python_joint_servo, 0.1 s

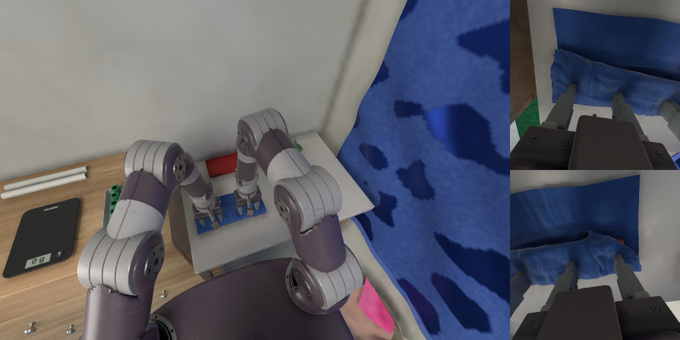R joints -8 40 31 97 0 13 8, 410 -143 39, -1 0 -100, -2 -100 0, 58. L joints -27 52 12 100 0 15 26, 412 8 39, 1 -1 -100, -3 -100 1, 58. Torso joints 733. Base. Head -20 52. Camera 12 -26 825, 58 -21 -79, -34 -94 0
right.servo_j([-0.132, 0.693, 0.546, 1.686, 0.005, 0.229, 0.146])
right.gripper.move(0.058)
left.servo_j([-0.474, 0.916, 0.201, 1.746, 0.001, 0.266, 0.447])
left.gripper.move(0.058)
torso.move(0.733)
base.move(0.000, 0.000, 0.000)
head.move(-0.350, 0.908)

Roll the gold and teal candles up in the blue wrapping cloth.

right.servo_j([-0.127, 0.716, 0.531, 1.652, 0.003, 0.253, 0.144])
left.servo_j([-0.464, 0.933, 0.190, 1.715, 0.004, 0.290, 0.433])
